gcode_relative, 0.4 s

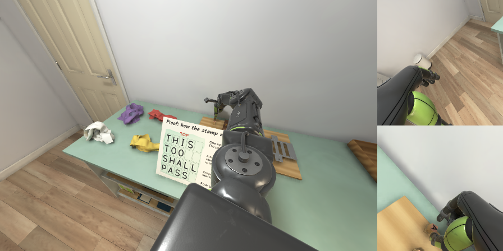R 273 -854 56, 0 1 -100, 42 -91 -1, 13, tips 15 27 124, 15 66 125, 7 43 74, -10 40 66, -21 39 59. L 525 267 374, 0 0 -100, -100 0 0, 96, tips 15 12 123, 21 -106 124, 4 -106 125, -13 -107 122, -28 -104 102. Base. Head -60 40. Camera 64 -76 614, 38 -66 -65, -87 -50 0

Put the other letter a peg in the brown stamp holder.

T1 G91 G1 X0.1 Y0.9 Z-14.1 A0.0 B0.0 C0.0 S12.8
T2 G91 G1 X0.4 Y0.0 Z-0.2
